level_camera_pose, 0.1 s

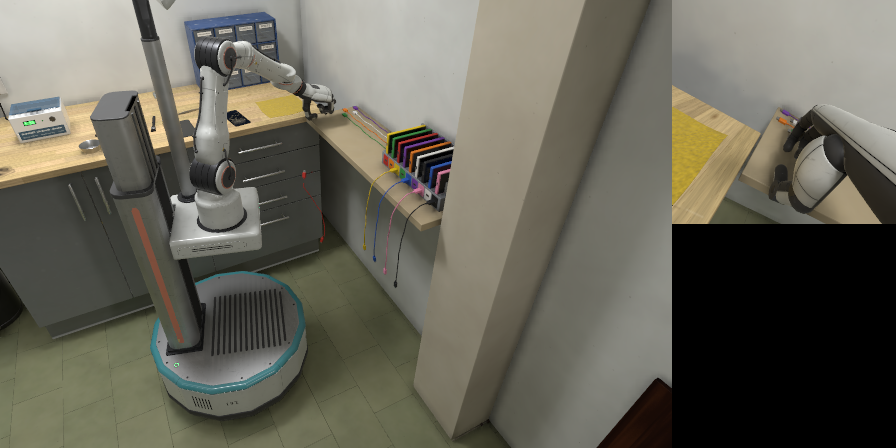R -71 816 1802, 10 97 21, 88 -19 43, 14, tips 25 41 154, 25 91 157, 9 62 103, -14 57 89, -31 56 81. Base. Camera 1728, -1 61 79, 100 1 0
R482704701510597521588481543014t500500500i500500500m500500500r500500500l500500500 B500500500

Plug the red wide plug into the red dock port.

R482703701507598519589485543014i501499500m500500501r500500502l501499503
